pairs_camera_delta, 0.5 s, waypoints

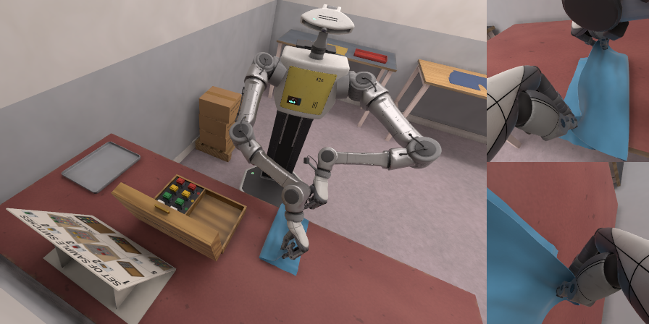R 146 336 794, -55 77 32, 71 64 -30, 0, tips 17 41 135, 18 54 135, 7 48 68, -11 47 60. L 257 188 945, -48 66 58, -19 -72 66, 0, tips 19 -50 133, 17 -59 137, 7 -49 68, -11 -47 60. Base. Camera 847, 10 -69 -71

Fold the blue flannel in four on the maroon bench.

R: position x=+26 y=+33 z=+15 rotation rx=+0.7 ry=-1.5 rz=+1.5 grip=+1 thumb thumb_x=+7 thumb_y=+46 thumb_z=-26 index index_x=+9 index_y=-42 index_z=-29 middle middle_x=+0 middle_y=+0 middle_z=+0 ring ring_x=+0 ring_y=-1 ring_z=+0 | L: position x=+29 y=+39 z=+17 rotation rx=+1.1 ry=-1.6 rz=+1.9 thumb thumb_x=+5 thumb_y=-37 thumb_z=-23 index index_x=+11 index_y=+49 index_z=-31 middle middle_x=+0 middle_y=+0 middle_z=+1 ring ring_x=+0 ring_y=+0 ring_z=+0 | base forward=+0 left=+0 turn_left=+0.0
